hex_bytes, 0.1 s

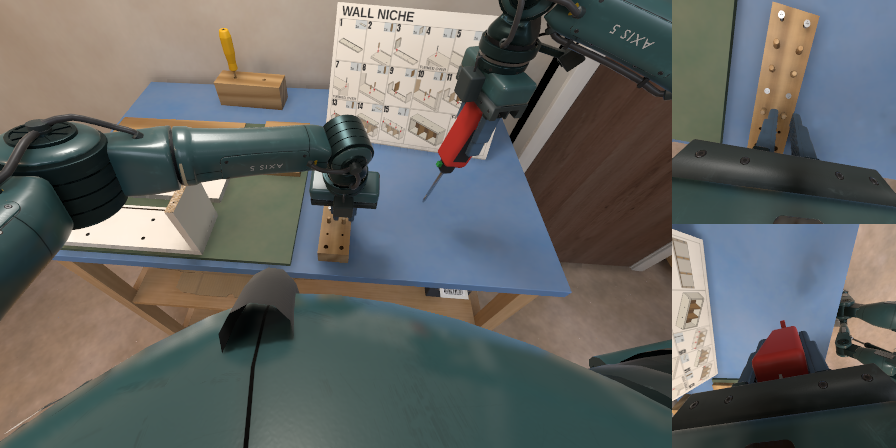R 216 320 407, -1 100 0, 18 0 -98, 42. L 15 469 365, 1 98 21, 100 1 -8, 18. Base. Head -11 54. Camera 1331, 0 81 59, 100 0 0

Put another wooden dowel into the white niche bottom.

800800800800800800B5E7F480283E800800800D55800800800800800
